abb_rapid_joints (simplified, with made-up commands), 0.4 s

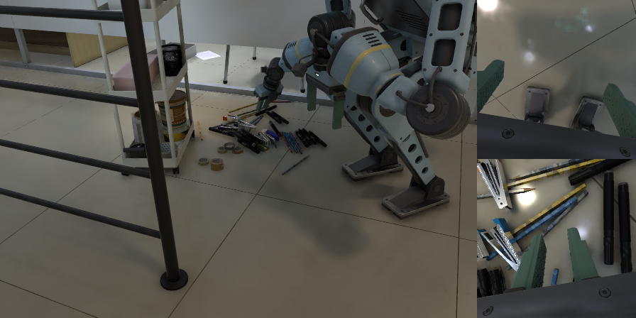R joints 20 11 39 70 10 -34 40, 195 -622 83, 12 -44 -89, -97 -23 -2, 26. L joints 66 27 -64 135 31 -115 78, 336 99 363, 0 0 -100, 0 -100 0, 110. Torso joints 23. Camera 866 964 812, -29 -82 -49, -93 35 -4
T_ROB_R: MoveAbsJ [20.2,10.7,39.3,69.8,10.4,-34.2,40.5], v10, fine, tool0;
T_ROB_R: g_MoveTo 25.5;
T_ROB_L: MoveAbsJ [65.5,26.9,-63.6,135.2,31.3,-115.1,77.9], v10, fine, tool0;
T_ROB_L: g_MoveTo 110.0;
Set_torso [22.9];

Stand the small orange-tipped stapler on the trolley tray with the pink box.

T_ROB_R: MoveAbsJ [27.8,20.5,32.7,57.5,20.8,-32.3,33.0], v200, fine, tool0;
